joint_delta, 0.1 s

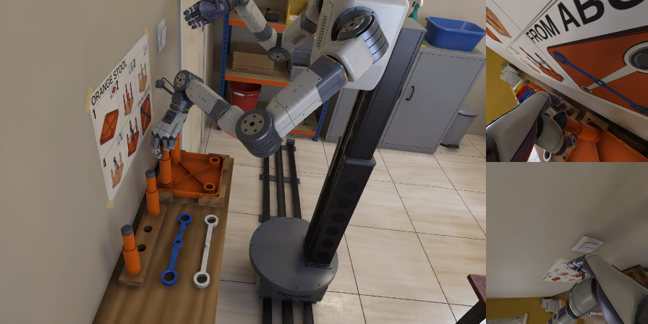R joints 26 32 -12 124 -105 56 -81, 506 -66 544, -3 99 14, 90 8 -43, 96, tips 15 -12 123, 21 106 124, 4 106 125, -13 107 122, -28 104 102. L joints 46 29 -63 89 18 -104 108, 578 223 179, 0 -1 -100, -47 -88 0, 34, tips 15 -22 124, 23 -71 126, 6 -71 125, -9 -39 64, -21 -39 59. Torso joints 887. Base. Camera 347 1073 839, -2 -78 -62, -99 -5 10

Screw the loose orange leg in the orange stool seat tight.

R500500499501498500502500 L500489505487497479519501t500500500i500500500m500500500r500500501l500500500
